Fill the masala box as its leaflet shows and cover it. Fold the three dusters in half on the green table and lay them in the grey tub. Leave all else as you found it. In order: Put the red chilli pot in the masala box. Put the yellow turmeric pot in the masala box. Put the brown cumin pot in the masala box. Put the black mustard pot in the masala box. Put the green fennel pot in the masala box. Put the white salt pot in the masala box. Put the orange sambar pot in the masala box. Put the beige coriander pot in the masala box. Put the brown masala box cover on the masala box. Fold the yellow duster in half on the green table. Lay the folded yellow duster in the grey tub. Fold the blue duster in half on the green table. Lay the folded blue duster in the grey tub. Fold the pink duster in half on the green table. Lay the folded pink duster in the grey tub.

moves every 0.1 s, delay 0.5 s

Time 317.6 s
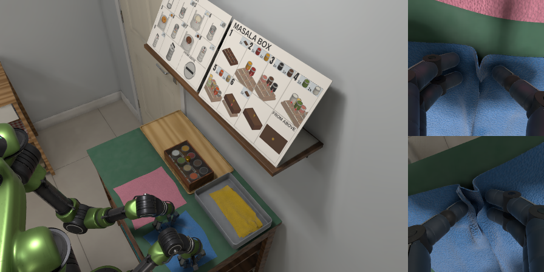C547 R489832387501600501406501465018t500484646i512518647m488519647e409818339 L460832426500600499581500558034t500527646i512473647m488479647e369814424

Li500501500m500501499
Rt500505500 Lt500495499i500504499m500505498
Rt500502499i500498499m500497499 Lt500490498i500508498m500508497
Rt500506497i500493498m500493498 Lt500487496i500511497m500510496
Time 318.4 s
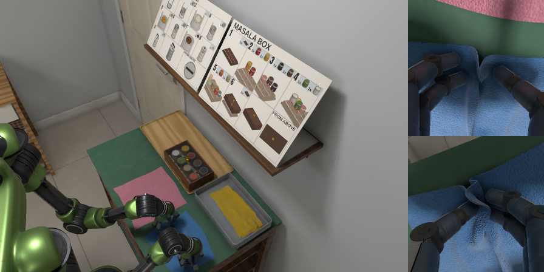C547 R489832387501600501406501465007t500496646i512519647m488520647e409818339 L460832426500600499581501558031t500527645i512474646m488484646e369814424

Lt500497500i500505500m500504500
Lt500496500i500505500m500504500
Rt500507496 Lt500496499i500506499m500505499
Lt500496499i500505499m500506499
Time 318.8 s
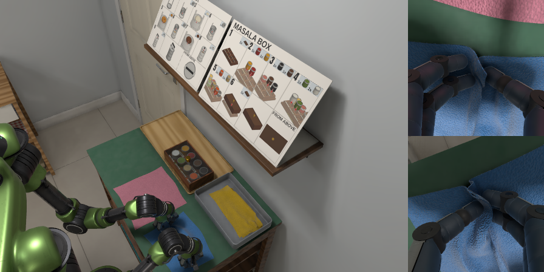C547 R489832387501600501406501465000t500500643i512515646m488518646e409818339 L460833426499600499581501558009t500514642i512484644m488493643e369814424

Lt500495499i500505499m500506498
hold
Lm500507498
Lt500494498i500503500
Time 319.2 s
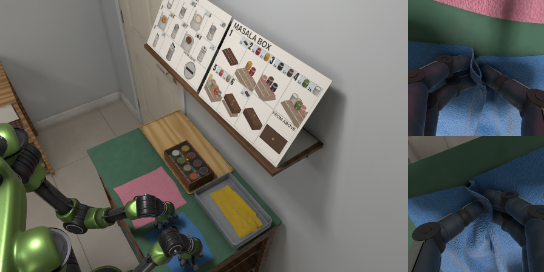C547 R489833387501600501406501465000t500500643i512516646m488517646e409818339 L460833426499600499581501558003t500512642i512488644m488496644e369814424

hold
Li500503499m500508497
Lt500493498i500503499
Li500503499
Li500503499m500509497
Lt500493497i500504499
hold
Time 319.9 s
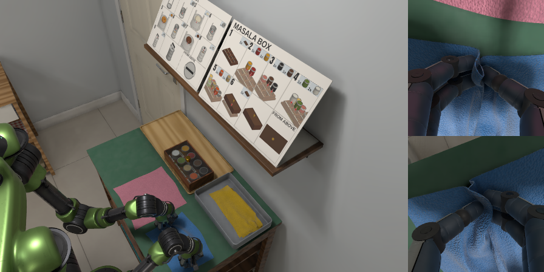C547 R489833387501600501406501465000t500500643i512516646m488517646e409818339 L460833426500600499581501558000t500511643i512493644m488496645e369814424

R500501500m500491498 L500500500i500503499
R500499500500501500500t500506497i500492498 L500497500t500494498
R500495500500502500500m500492498 L500494500501500500500i500502499m500508497
R500492500500503500500i500493498 L499491500
R499488500500503500500t500506497 L499488499
R498485500500504500500 L498485499m500508497
R497482500500504500500 L498482499501500500500
R497480499500504500500 L497480499
R497477499 L496477498
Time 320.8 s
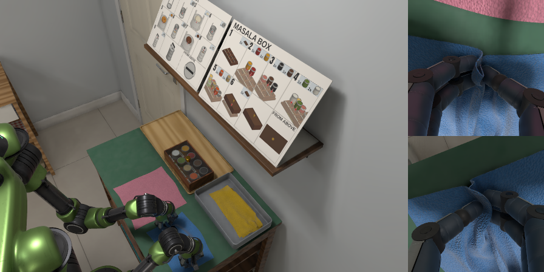C547 R490832387501600501406501466000t500499643i512516646m488516646e409818339 L461832426499600499581501558000t500511644i512494644m488497646e369814424

R496475498500502500500 L495475498501500499500
R494472497 L495472497
R493471497500500499500m500494498 L494471497
R493470497500500499500 L494471497i500502500
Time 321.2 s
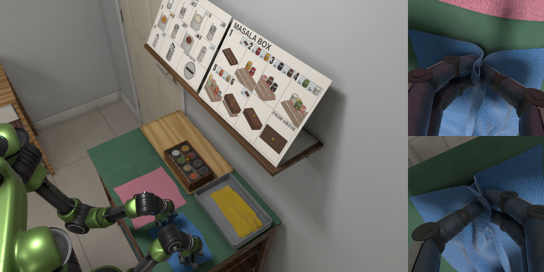C547 R489828387501600501405501470000t500499643i512516646m488515646e411818340 L460827426500600500581500558000t500511644i512494644m488497646e370813423

R493471497500500499500 L493471497501500499500
R493471497 L494471497
R493471496501500499500 L493471497
R493471496 L493471496500500499500
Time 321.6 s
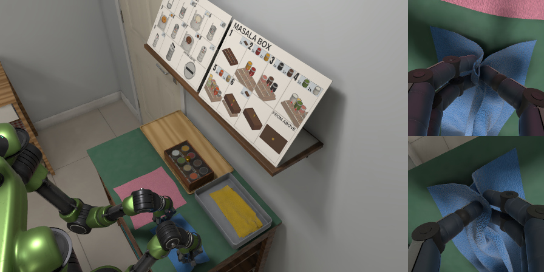C547 R488820386501600501404501472000t500499643i512516646m488515646e414817342 L459820425500600501581499558000t500511644i512494644m488497646e373812423

R492471495501500499500 L492471496
R489473494 L489473494501500499500
R486476492501500499500 L486476492501500499500
R483482491 L484482491
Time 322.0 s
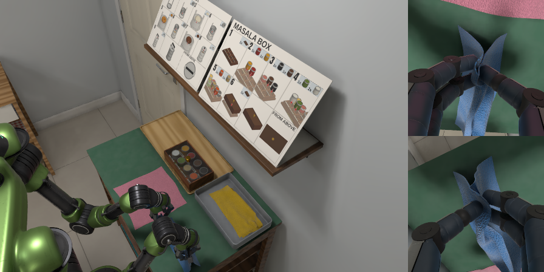C547 R486811385502600501404502472000t500499643i512516646m488515646e417816345 L458811424501600502581498558000t500511644i512494645m488497646e376811422

R482492490501500499500 L484492490501500499500
R485504491500500499500 L486504492
R491515495 L491516495
R496523498 L496523498
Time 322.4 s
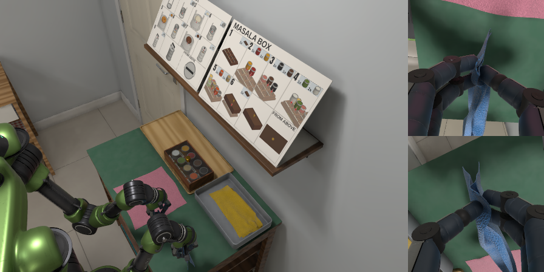C547 R484802384503600502404504472000t500499643i512516646m488515646e421815348 L455802423503600502581497558000t500511644i512494645m488497646e380809420

R500527501 L499527501
R503528503 L503527503
R508525506 L507526506
R512523508500500500500 L512523509
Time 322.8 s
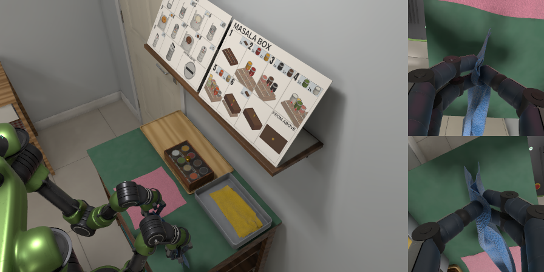C547 R479800381504600503404505472000t500499643i512516646m488515646e420815347 L451800420504600503581495558000t500511644i512494645m488497646e379809419

R516519511 L516520511499500500500
R518517512499500501500 L518518513
R519516513 L519516514499500501500
R520515513 L520515513
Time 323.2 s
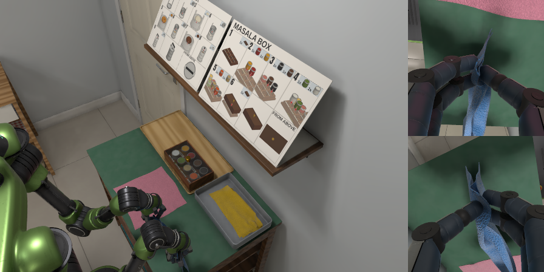C547 R480808381504600503404505472000t500499643i512516646m488515646e413817342 L451808420503600504581495558000t500511644i512494645m488497646e374812420

R520515514500500501500 L520515514
R520515514 L520515513
R520515513 L520515514499500500500
R520515513499500500500 L520515514499500501500
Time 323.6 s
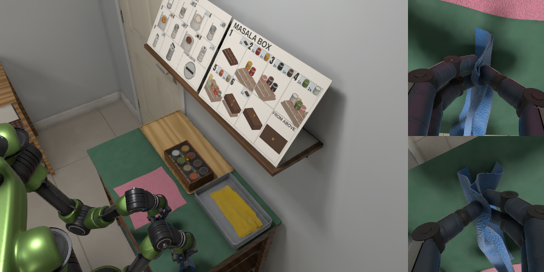C547 R485815384503600502404504472000t500499643i512516646m488515646e412817342 L456815424503600503581496558000t500511644i512494645m488497646e372812421

R520515513 L520515514
R520515514499500501500 L520515514
R520514514 L520515513499500500500
R519514513 L519514513
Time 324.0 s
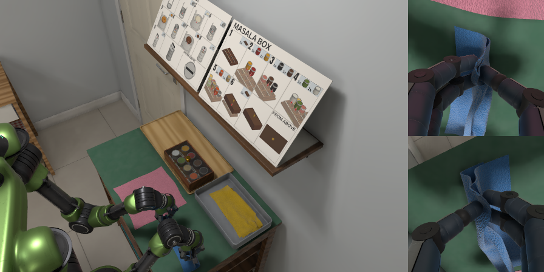C547 R491820389502600502404502472000t500499643i512516646m488515646e416817344 L463820428502600502581497558000t500511644i512494645m488497646e375811423

R518512512 L517513512499500501500
R515511511500500500500 L515511511
R513508509 L513509509
R511506508 L510507508
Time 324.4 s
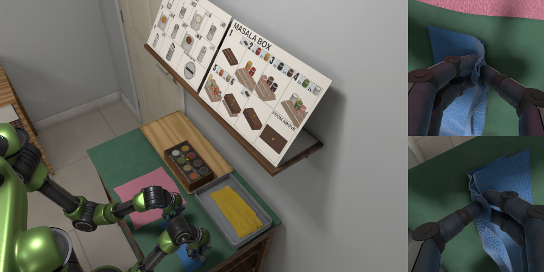C547 R498825393501600500404501472000t500499643i512516646m488515646e419816346 L469824432500600501581499558000t500511644i512494645m488497646e378810424

R508505506 L508505506
R506503504 L506503504
hold
L501500501
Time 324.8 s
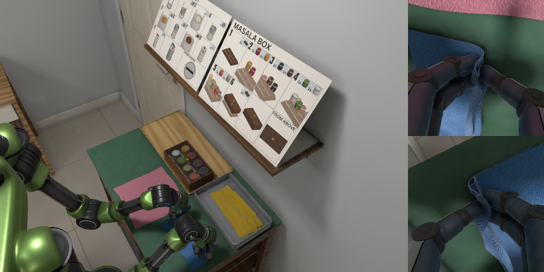C547 R504829397500600500404500472000t500499643i512516646m488515646e423814349 L475829436499600500581500558000t500511644i512494645m488497646e382809426

hold
hold
R500499501t500505498 L501499502
R501499502t500498500i500498499m500498499 L503499503t500500499i500496500m500500499
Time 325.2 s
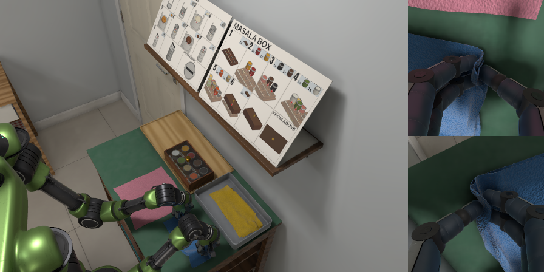C547 R506831399500600500404500472000t500499643i512516646m488515646e425814350 L478831438499600500581501558000t500511644i512494645m488497646e384808427

R503499503t500482502i500507500m500507500 L505499504t500511502i500485502m500485501
R504499503t500475502i500514500m500514500 L507498505t500520502i500477502m500475501
R504497503t500473502i500515501m500515501 L507497505t500520502i500479501m500474501
R503495502 L506495504
R502493502t500491500 L504494503i500494500
R500492501 L501493502
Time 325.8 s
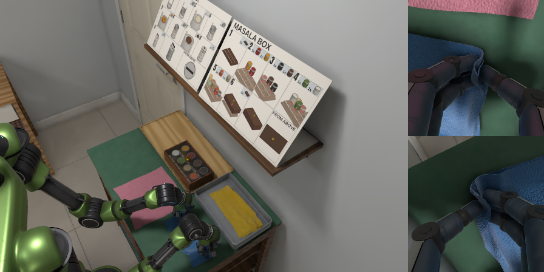C547 R507831399500600500404500472000t500499644i512516646m488515646e426813351 L478831438499600500581500558000t500511644i512493645m488497646e384807427

R500493501 L500493501
R499494500m500501500 L499493500
R499495500
L499497500
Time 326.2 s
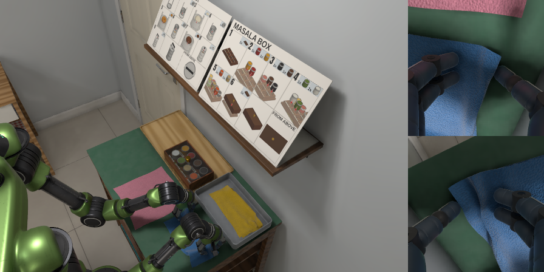C547 R509830400500600500404500472040t500471646i512529647m488529647e427813352 L481830440499600500581500558041t500530646i512471647m488472647e386806427

R499498500
hold
hold
R499501500 L499500500t500499500
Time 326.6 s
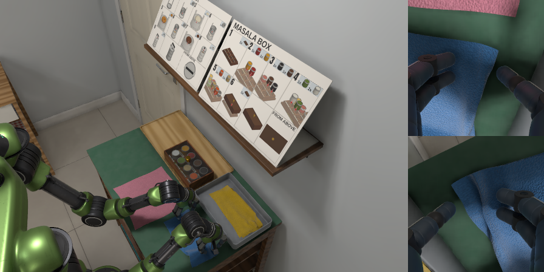C547 R509828400500600500404500472045t500468646i512530647m488530647e428812352 L481828440499600500581500558046t500532646i512469647m488469647e388805428

R499502500499499501500 L500502500
R499504500499498501500 L500504501499500501500
R499505501499496502500 L501506501
R498506501499496502500 L501507502498500501500
R498507501499496502500 L501507502499500501500
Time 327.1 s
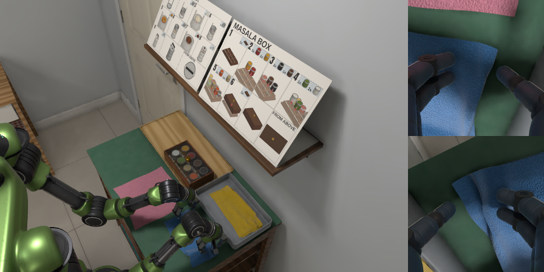C547 R509828400500600500404500472045t500468646i512530647m488531647e428812352 L481828440499600500581500558046t500532646i512469647m488469647e388805428

R498506500499496502500 L500506502499500501500
R499505500 L500505501499500501500
R499502500499498501500
hold
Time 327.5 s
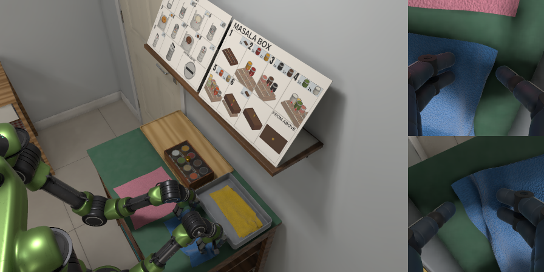C547 R509829400499600499405499469045t500468646i512530647m488531647e428812352 L482829441498600500581502558045t500531646i512469647m488469647e388805428

hold
hold
R499500500 L498500500
R499502500 L498501500
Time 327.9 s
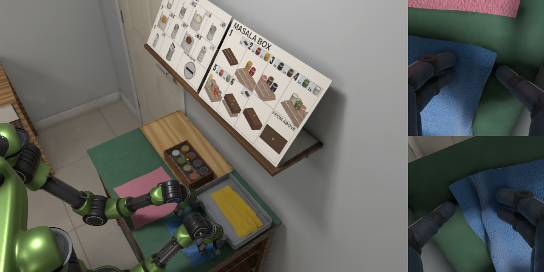C547 R509831400497600498406496466045t500468646i512530647m488531647e429812352 L482831441497600498581503558045t500531646i512469647m488469647e388805428

R499504500 L499502500
R499504500
R498504500 L499501500
R498504500
hold
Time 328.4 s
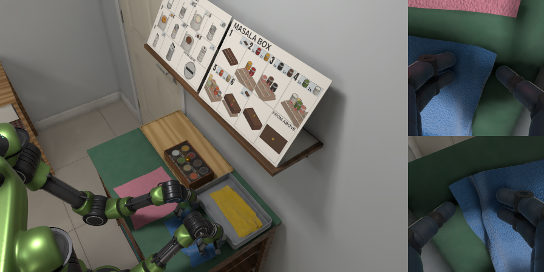C547 R509832400497600497406496465045t500468646i512530647m488531647e429812353 L482832441497600498581504558045t500531646i512469647m488469647e388805428

hold
Rt500504500i500495500m500495500 Lt500496500i500504500m500505500
Rt500505500 Lt500495500i500505500
Ri500495500m500495500 Lt500495500i500505500m500506500
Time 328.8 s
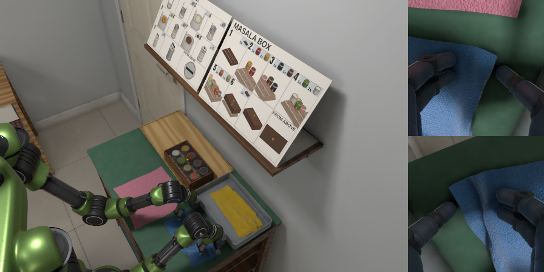C547 R509832400497600498406497465045t500469645i512530647m488531647e429812352 L482832441497600498581504558045t500531646i512469647m488469647e388805428

R498503499t500505500i500495500m500495500 Lt500495500i500505500m500506500
Rt500505500i500495500m500495500 Lt500495500i500505500m500506500
R497502499t500505500i500495500m500495500 Lt500495500i500505500m500506500
Rt500501500i500494500m500494500 Lt500495500i500505500m500506500
Ri500495500m500494500 L499501500t500495500i500506500m500506500
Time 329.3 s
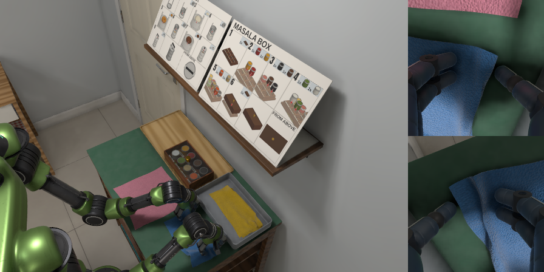C547 R509832400498600498406497465042t500469645i512528647m488529647e428812352 L482832441497600498581504558040t500529646i512471647m488472647e388805428

Ri500494500m500494500 Lt500494500i500506500m500506500
Ri500494500m500494500 Lt500494500i500506500m500506500
Rt500501500i500494500m500494500 Lt500494500i500506500m500506500
Ri500494500m500494500 L500502501t500494500i500506500m500506500
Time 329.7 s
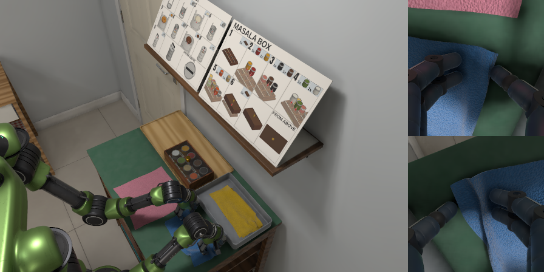C547 R509832401498600498406497465036t500470646i512523647m488524647e428812352 L482832441497600498581504558029t500524646i512476647m488479647e388805428

Ri500494500m500494500 Lt500494499i500507499m500507499
Ri500494500m500494500 Lt500494499i500507499m500507499
Ri500494499m500493499 Lt500495500i500501499m500506499
Ri500494499m500493499 L500501500t500496501m500506500
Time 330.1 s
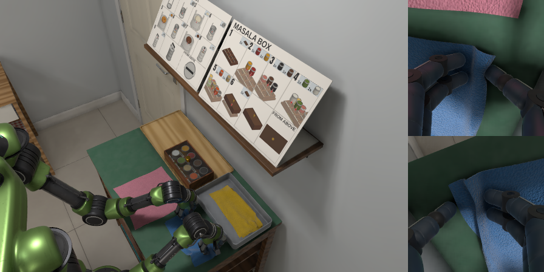C547 R509832400498600498406497465031t500469646i512517647m488518647e428812352 L482832441497600498581504558018t500517646i512480647m488485647e388805428

Ri500494499m500493499 Lt500495500m500501500
R499502500i500495500m500494500 L499502500t500494499
Ri500495500m500494500 Lt500492499
Ri500496500m500494500 L499502500t500495498i500502500m500506498
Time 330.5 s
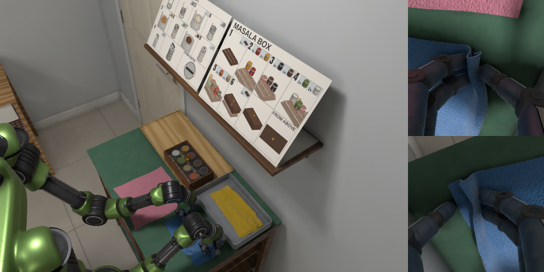C547 R509832400497600498406497465026t500468646i512511647m488513647e428812352 L482832441497600498581504558006t500511645i512485647m488491647e388805428

Rt500503499i500499499m500497499 Lt500492496i500505499m500509497
Rt500507498i500497498m500495497 Lt500491495i500508498m500512496
Rt500510497i500495497m500493496
Rt500502500i500499501m500497500
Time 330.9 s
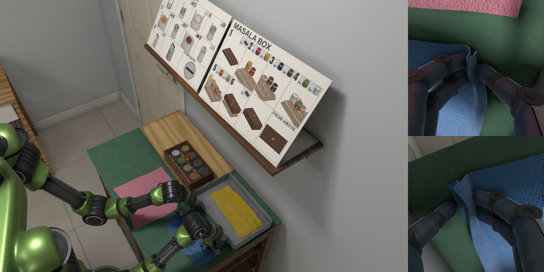C547 R509832400497600498406497465019t500469646i512504646m488507647e428812352 L482832441497600498581504558004t500508646i512484646m488490648e388805428

Rt500502501
R499501500t500501502m500500502
R499502500t500503501
Rt500504501
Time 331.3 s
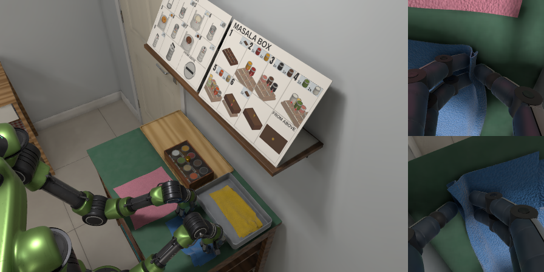C547 R508832400497600498406496465013t500472645i512501646m488504646e429812352 L482832441497600498581504558000t500506646i512486646m488491647e388805428

Rt500505500
Rt500505500
Rt500506500 L499502501
Rt500506500
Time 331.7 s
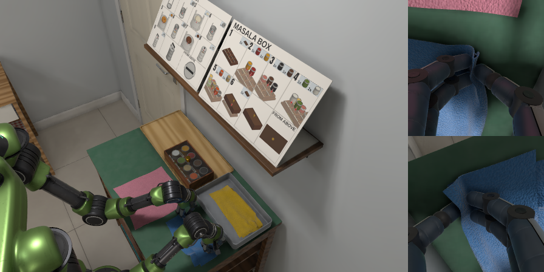C547 R509832400497600498406496465005t500477645i512499646m488500646e429812352 L482832441497600498581504558000t500506646i512487646m488492647e388805428

Rt500507499
Rt500508499
R498503499t500508499
Rt500507499
Rt500508499
R497503499t500508499
Rt500509499
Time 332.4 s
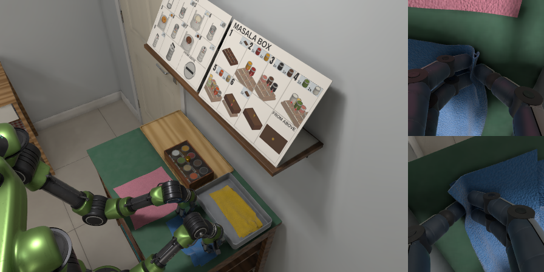C547 R509832401498600498406497465002t500481646i512500647m488501647e429812352 L482832441497600498581504558000t500506646i512487646m488492647e388805428

R497503499t500509498
Rt500507497i500497498m500497498
R497503499t500510496i500495498m500494497
Rt500513494i500492496m500491496
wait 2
Rt500512495
L499501500
hold
